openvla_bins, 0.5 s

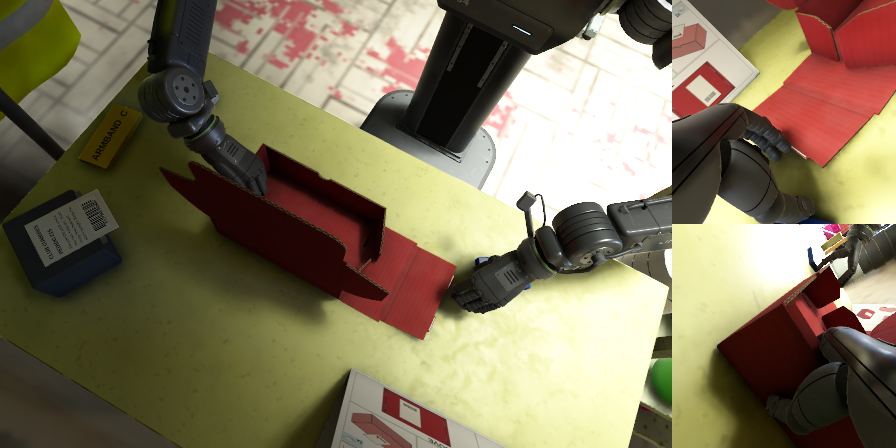R -156 -65 764, -10 53 84, 93 35 -11, 8, tips 13 33 102, 17 54 105, 3 53 105, -11 52 102, -23 51 92. L 221 93 737, -21 19 96, 76 -58 28, 44, tips 12 -11 105, 17 -68 106, 4 -68 106, -11 -68 102, -23 -70 92. Base. Camera 730, 8 -34 -94

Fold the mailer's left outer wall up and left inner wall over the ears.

128 128 128 128 128 128 2 128 128 128 128 128 128 128 128 128 128 128 128 128 128 128 130 127 124 128 128 128 142 128 128 128 128 128 128 128 128 128 128 128 128 128 128 128 128 128 128
